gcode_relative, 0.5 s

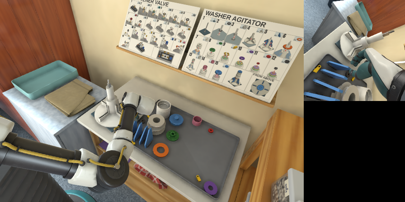R 442 -451 130, 25 -15 -96, 50 87 0, 16, tips 15 31 124, 24 62 125, 6 62 125, -10 40 66, -22 39 59. Base. Camera -150 -572 820, 73 4 -68, 8 -100 3

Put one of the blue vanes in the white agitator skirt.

G91 G1 X-2.8 Y2.2 Z-34.5 A0.0 B-0.4 C-0.5 S15.9
